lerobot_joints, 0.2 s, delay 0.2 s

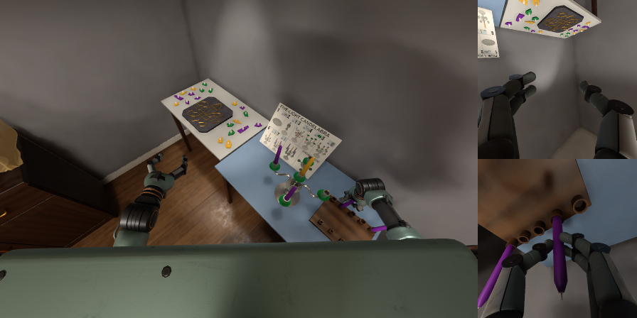R joints -9 39 76 23 -65 -13, 359 -579 885, 6 -30 -95, 98 19 0, 7, tips 0 -13 144, 12 11 146, -12 11 146. L joints -36 12 136 0 -24 -90, 451 243 1176, 96 -8 -25, 13 98 17, 68, tips 0 43 146, 12 -41 147, -12 -42 147. Torso joints 935. Base. Camera 121 -2 1683, 54 -1 -84, -2 -100 0
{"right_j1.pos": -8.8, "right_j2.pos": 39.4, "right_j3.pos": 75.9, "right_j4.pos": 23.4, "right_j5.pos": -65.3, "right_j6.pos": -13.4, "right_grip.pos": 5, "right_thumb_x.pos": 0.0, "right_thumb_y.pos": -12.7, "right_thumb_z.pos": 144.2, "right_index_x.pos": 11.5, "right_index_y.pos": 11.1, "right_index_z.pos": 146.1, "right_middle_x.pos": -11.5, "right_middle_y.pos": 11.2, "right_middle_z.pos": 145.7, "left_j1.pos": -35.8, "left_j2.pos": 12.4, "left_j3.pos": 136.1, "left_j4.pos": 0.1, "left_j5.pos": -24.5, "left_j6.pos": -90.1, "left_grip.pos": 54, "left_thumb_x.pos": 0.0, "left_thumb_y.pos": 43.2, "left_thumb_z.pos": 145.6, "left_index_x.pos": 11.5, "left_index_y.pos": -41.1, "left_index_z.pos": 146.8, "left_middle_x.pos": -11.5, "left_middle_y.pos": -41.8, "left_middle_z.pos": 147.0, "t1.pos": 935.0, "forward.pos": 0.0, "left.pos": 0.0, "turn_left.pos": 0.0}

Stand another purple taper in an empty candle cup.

{"right_j1.pos": -11.7, "right_j2.pos": 43.6, "right_j3.pos": 82.6, "right_j4.pos": 26.4, "right_j5.pos": -69.0, "right_j6.pos": -10.2, "right_grip.pos": 0, "right_thumb_x.pos": 0.0, "right_thumb_y.pos": 8.1, "right_thumb_z.pos": 132.8, "right_index_x.pos": 11.5, "right_index_y.pos": -6.2, "right_index_z.pos": 138.0, "right_middle_x.pos": -11.5, "right_middle_y.pos": -5.5, "right_middle_z.pos": 138.1, "left_j1.pos": -35.8, "left_j2.pos": 12.4, "left_j3.pos": 136.1, "left_j4.pos": 0.1, "left_j5.pos": -24.5, "left_j6.pos": -90.0, "left_grip.pos": 54, "left_thumb_x.pos": 0.0, "left_thumb_y.pos": 43.5, "left_thumb_z.pos": 145.5, "left_index_x.pos": 11.5, "left_index_y.pos": -41.4, "left_index_z.pos": 146.9, "left_middle_x.pos": -11.5, "left_middle_y.pos": -42.1, "left_middle_z.pos": 147.0, "t1.pos": 935.0, "forward.pos": 0.0, "left.pos": -0.1, "turn_left.pos": 0.0}
